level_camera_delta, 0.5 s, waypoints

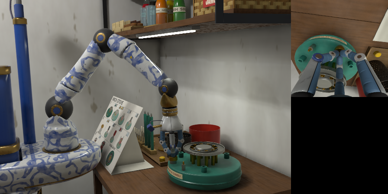R 94 396 1226, 5 100 0, 3 0 100, 4, tips 0 -10 146, 9 4 146, -9 5 146. Base. Camera 500, 0 14 99, 100 3 0

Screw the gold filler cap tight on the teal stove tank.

R500508500507637500502t500500500i501501501m499499500 B500500500
